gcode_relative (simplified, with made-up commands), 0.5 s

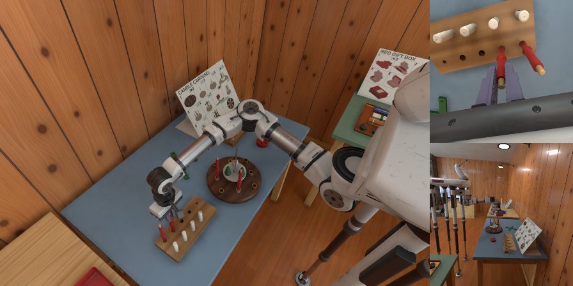R 696 280 148, 0 0 -100, 0 100 0, 12. Base. Camera 310 548 990, 40 -57 -72, -82 -58 0

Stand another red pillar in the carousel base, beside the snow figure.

G91 G1 X-0.2 Y0.2 Z26.8 A0.0 B0.0 C0.0 S0.0
